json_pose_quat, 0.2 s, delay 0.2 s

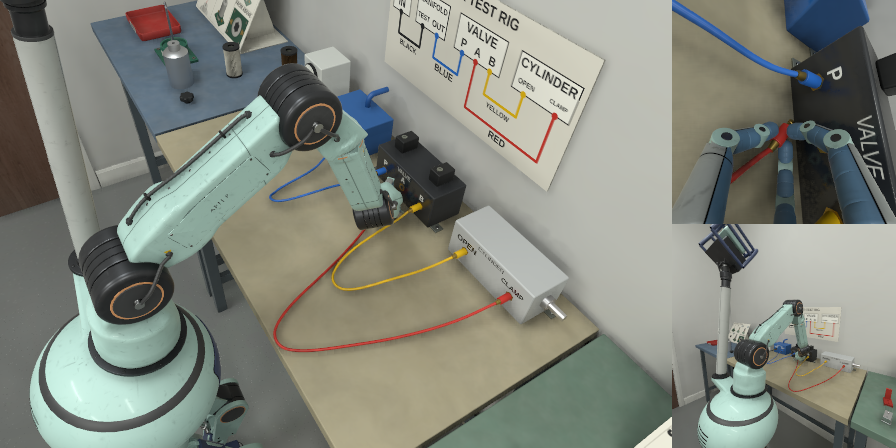R 585 202 17, 53 60 -59, 85 -40 35, 13, tips 0 -16 145, 11 6 145, -13 10 145. Base. Camera 45 -589 924, 31 61 -73, 90 -43 2
{"arm": {"position": [0.585, 0.202, 0.017], "rotation": [0.088, -0.709, -0.542, -0.442], "gripper": 0.013, "thumb": [0.000, -0.016, 0.145], "index": [0.011, 0.006, 0.145], "middle": [-0.013, 0.010, 0.145]}, "base": [0.000, 0.000, 0.000]}

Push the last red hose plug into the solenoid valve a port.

{"arm": {"position": [0.585, 0.202, 0.019], "rotation": [0.085, -0.706, -0.543, -0.446], "gripper": 0.000, "thumb": [0.000, -0.013, 0.144], "index": [0.008, 0.005, 0.144], "middle": [-0.009, 0.005, 0.143]}}
